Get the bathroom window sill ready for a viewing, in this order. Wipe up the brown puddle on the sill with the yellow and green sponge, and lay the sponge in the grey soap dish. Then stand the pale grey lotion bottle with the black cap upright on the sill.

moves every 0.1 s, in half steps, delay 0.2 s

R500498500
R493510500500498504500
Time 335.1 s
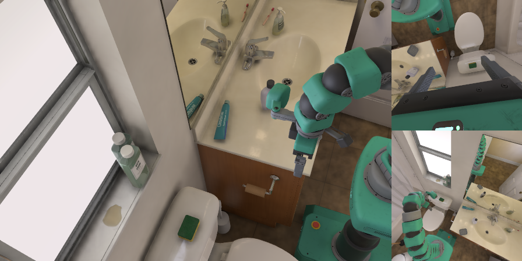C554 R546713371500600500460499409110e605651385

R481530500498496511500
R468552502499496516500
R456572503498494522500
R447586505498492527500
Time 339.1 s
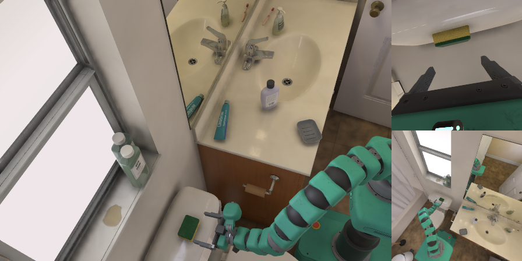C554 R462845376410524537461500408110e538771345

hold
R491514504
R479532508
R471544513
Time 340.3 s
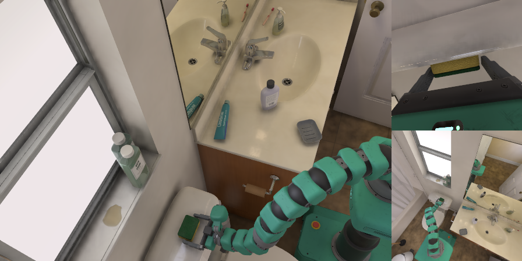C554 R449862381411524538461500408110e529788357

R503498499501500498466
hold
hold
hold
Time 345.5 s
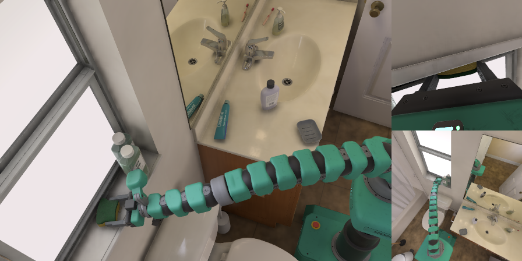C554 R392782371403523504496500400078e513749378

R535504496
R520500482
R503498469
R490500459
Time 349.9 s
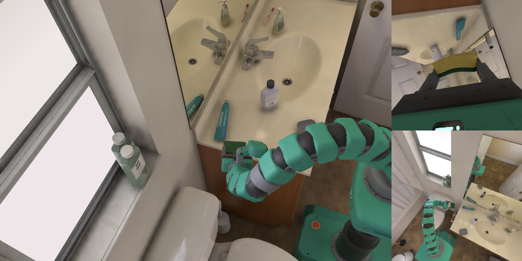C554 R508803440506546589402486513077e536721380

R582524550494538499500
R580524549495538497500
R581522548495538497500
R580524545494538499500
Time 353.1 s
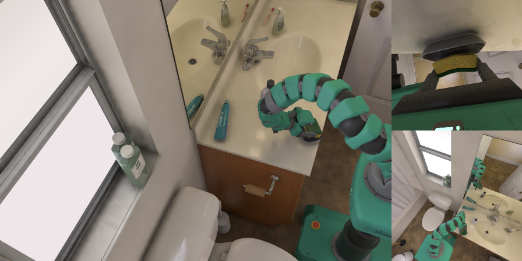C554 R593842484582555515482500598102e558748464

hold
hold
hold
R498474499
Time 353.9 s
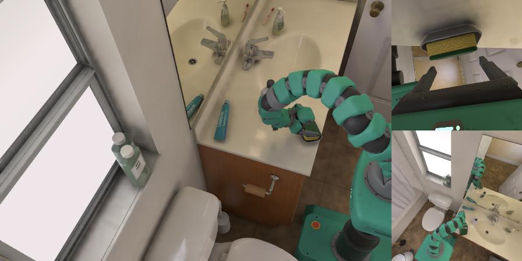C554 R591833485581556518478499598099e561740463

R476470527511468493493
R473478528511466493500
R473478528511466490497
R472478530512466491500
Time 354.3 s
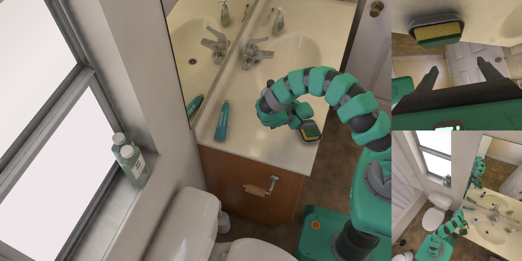C554 R585825491576549544453493588089e557735457

R473478528511466493496
R473478525510466492500
R469478528511466493496e475498461
R467478527511466493500
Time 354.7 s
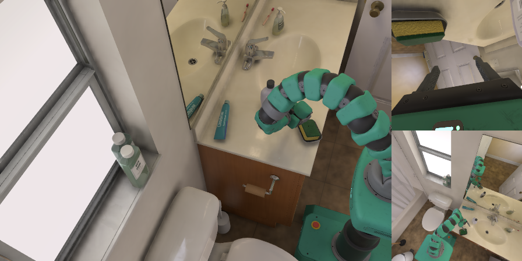C554 R578820498564540566432490572081e552735450

R470478526510466492497
R467474527510466492500
R466476524511466493500
R466478521511466493500
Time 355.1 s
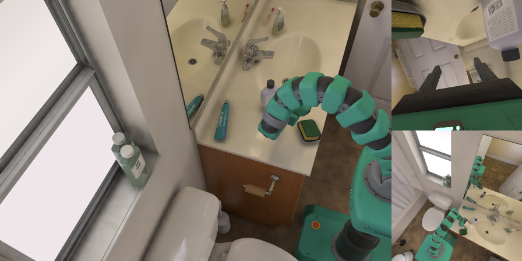C554 R571816503548532582416490554078e548735442

R463478522510466492497
R463476522510468492500
R466476521510468492500
R462474519512466491500
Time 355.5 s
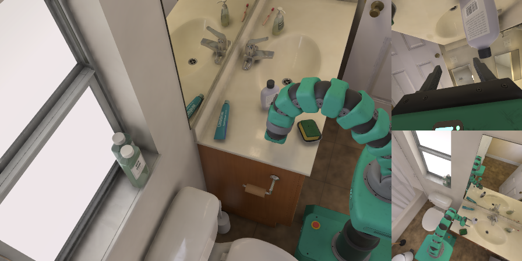C554 R562811509524522595404492527075e547737436

R462474519512466491500
R463478517510468492500
R470480514509474494500
R475482510508480495500
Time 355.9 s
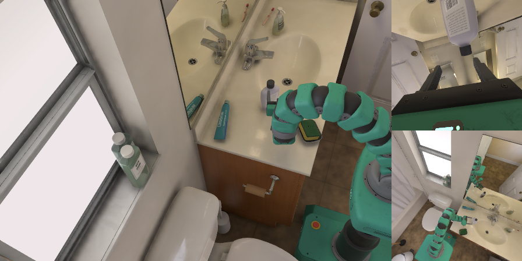C554 R553807513501513599400498501075e547739431

R482488506505486496500
hold
R500496500500498500500
hold
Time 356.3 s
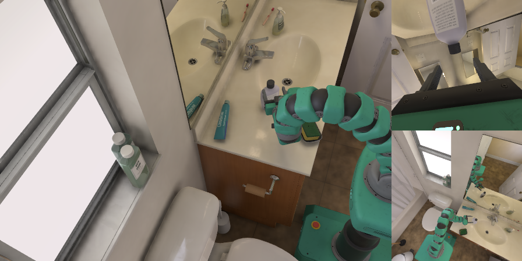C554 R550805514493510599400500493075e548740429

hold
R500508519500500500494
R500518538500500500488
R500524549
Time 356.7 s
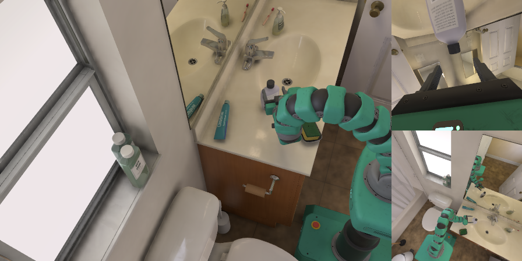C554 R550806515493511599400500493075e548741431

R499522551500500500491
R499518551
R499512547500500500497
R499508539
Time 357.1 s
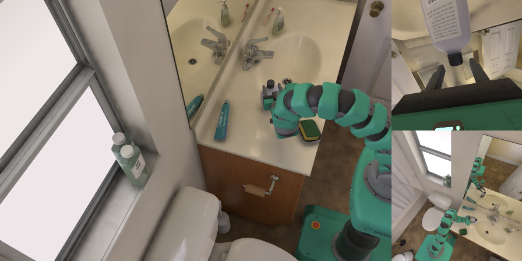C554 R550811527493511599400500493059e548746441

R498504529
R499500516
R501500503500498500500
R501498498
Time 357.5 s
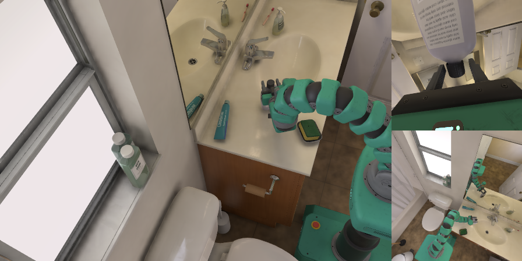C554 R549813534493511599400500493056e550748448

R503498499500500500474
hold
hold
hold
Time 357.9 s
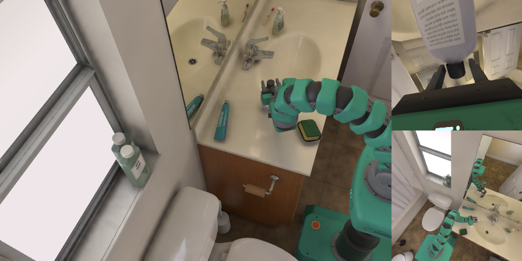C554 R549813534493511599400500493035e550748448

R500494500
R500482500
R501464498500500500495
R501450498
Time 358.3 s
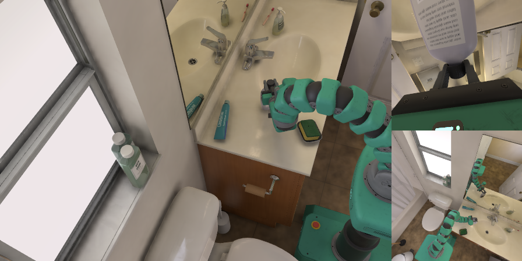C554 R549811534493511599400500493035e550747447

R500444500502500501500
R500452500
R501470498e502484482
R500484500e498494487
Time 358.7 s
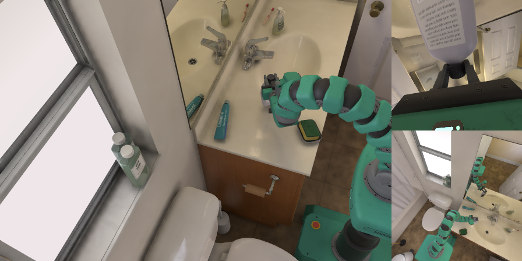C554 R549801533493511599400500493035e552738445

hold
R502494501
hold
hold
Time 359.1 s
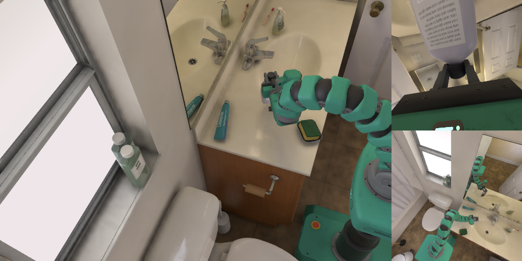C554 R549800534493511599400500493035e552737443

R487488483500496500500
R470478465500490500500
R450466448502484501500
R439462439502482501500
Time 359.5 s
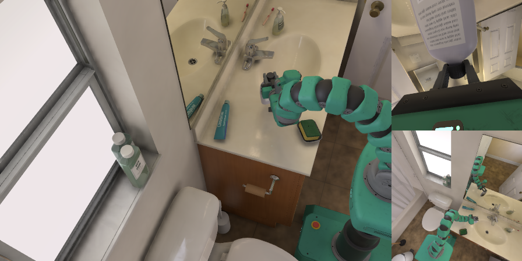C554 R546798530489511599401500489035e552735439

R434462428501480498500
R432462427501478498500e496476420
R430460426500478500500e497476421
R430462424499478502500e501476426
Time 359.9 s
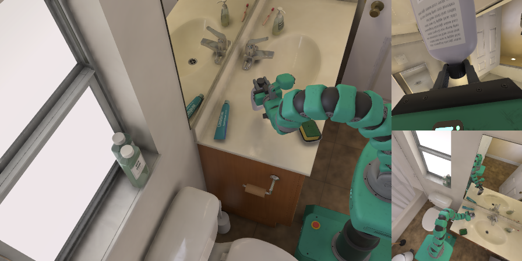C554 R531791515474510596404501474035e550730423

R431464425500478500500e504478429
R430462424500478500500
R432462423500478500500
R433464421502476501500
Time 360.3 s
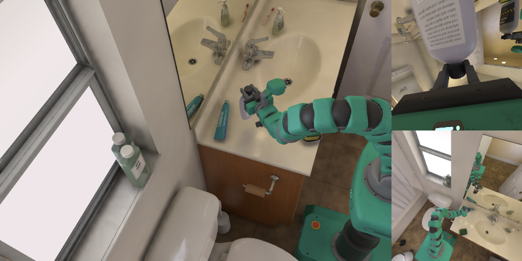C554 R515783497458511590409500458035e551724407

R433464421502476501500
R433464421500478500500
R435464420500478500500e511484444
R434464417500476500500e513486445
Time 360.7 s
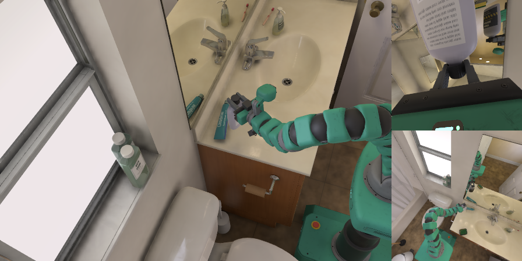C554 R498775477441511580419500441035e553719394

R436464418500476500500
R436462418502478501500
R437464416500478500500
R437468416500478500500
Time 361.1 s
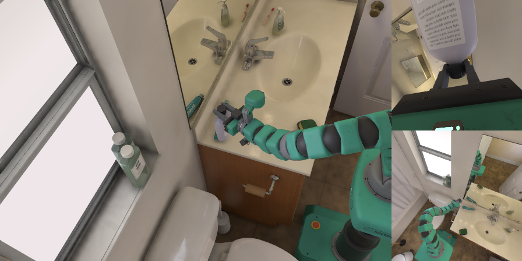C554 R485768461430510571429500430035e556716382

R439468416500478500500
R438468414500476500500
R439468416499476502500
R439468416500478500500
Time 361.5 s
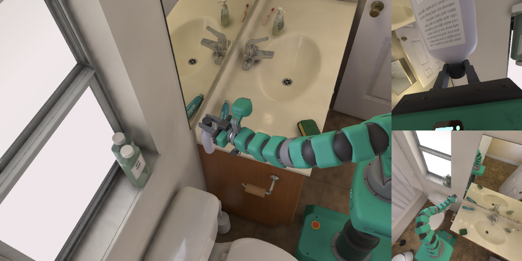C554 R471762442419511558442500419035e558713375

R440466414502478501500e501496475
R440466411501478503500e499496478
R441470412500478500500e492494486
R440468414500476500500e495492490
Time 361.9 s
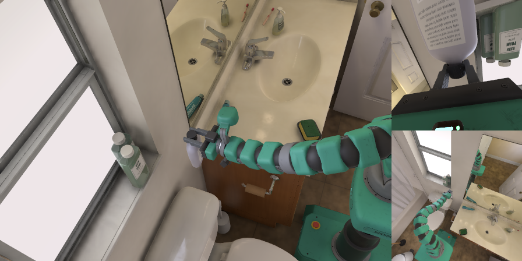C554 R458756423411510544456500410035e558711369

R442468415500476500500
R441470417500478500500
R439468413500478500500
R440470414499476502500
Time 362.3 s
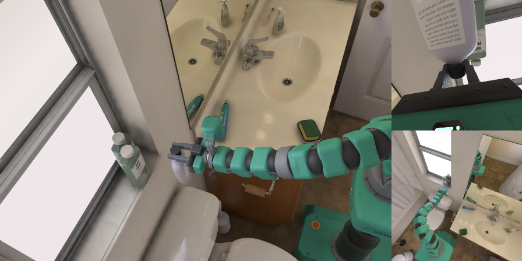C554 R442749400404511527473501404035e556710367

R439472416499476502500
R438468414499476502500
R436470418502474501500
R433474419502472501500
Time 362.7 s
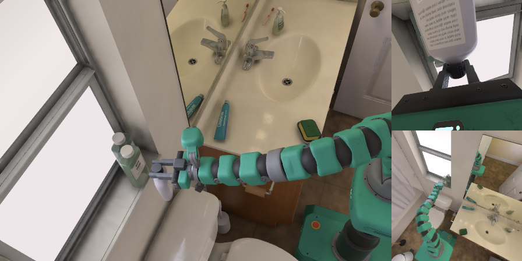C554 R430744383401511512488500401035e550709369

R426476422499472502500
R427478431499476502500
R425484458498482503500
R426490487498490503500
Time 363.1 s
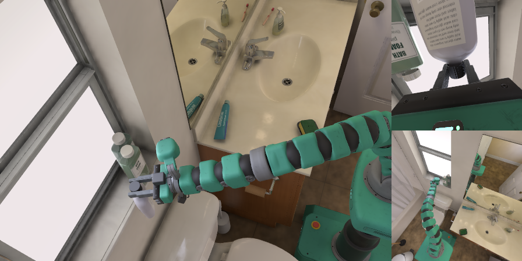C554 R415740366401512493507501400035e538712376

R433494506
R444498510
R455504512
R468500511
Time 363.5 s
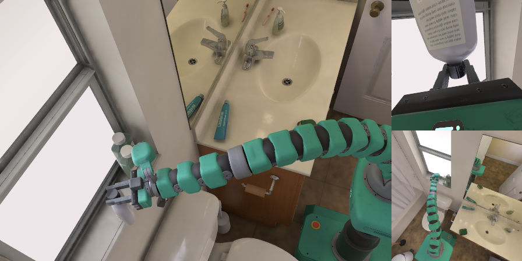C554 R399740364401511488512500401035e524720381

R478500510
R479496508499500502500
R481500505
R477502502497500501500
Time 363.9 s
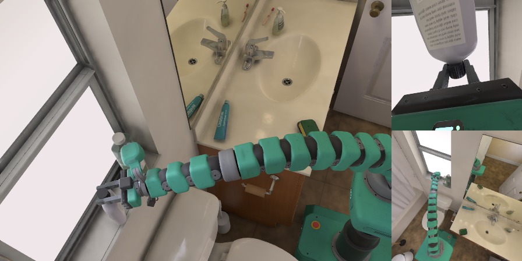C554 R393740365401511488512500401035e519726381

R480502506500502500500
R485512512e484560488
R489520507501502503500e487550494
R493522500e490544494
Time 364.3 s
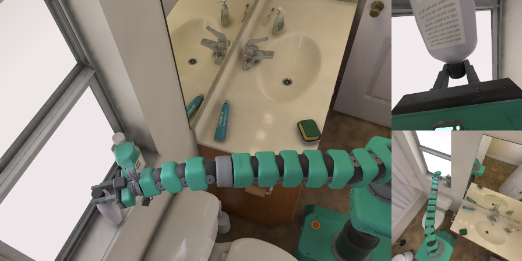C554 R389742367401511488512500401035e514738377

R500512500e495534492
hold
R499510497
hold
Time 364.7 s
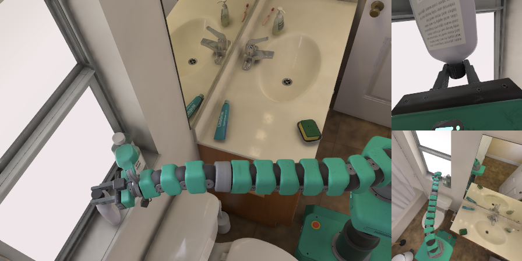C554 R388745367401510489511500401035e513745376

hold
R499506497e497508498
R499502497501500498527e497508498
hold
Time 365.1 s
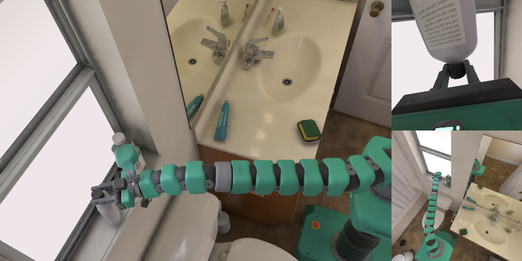C554 R388745367401510489511500401035e513745376

hold
hold
R505496503
R518490502e518486490
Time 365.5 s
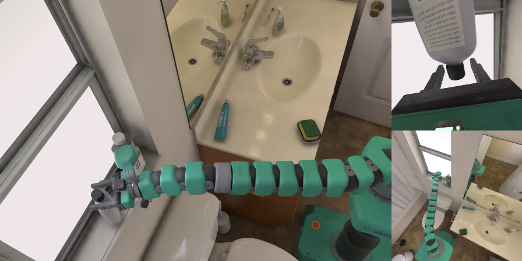C554 R388745367401510489511500401062e513746375

R535482500e536480480
R548474502e545476476
R553474502498500499504e550470479
R557466502e554458484
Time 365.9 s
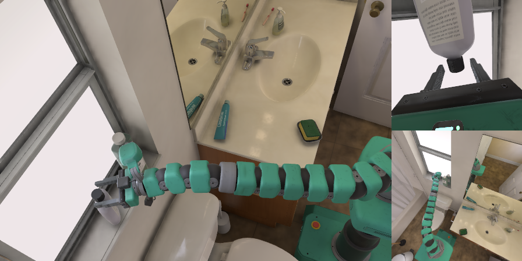C554 R395742367401510488512501401062e519744372

R560450497500500500506e558446486
R557444495e552442488
R548446494501502498500e546442491
R535456493e535438500
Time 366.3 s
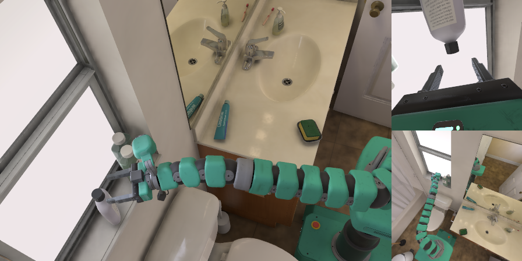C554 R407732367401510488512500401069e531735369

R524466496e528438515
R515478495e518454516
Re506482506
hold
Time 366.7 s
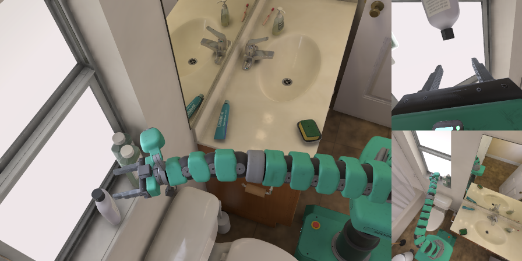C554 R412726367401510489511500401069e538723371

hold
R503496499
hold
hold
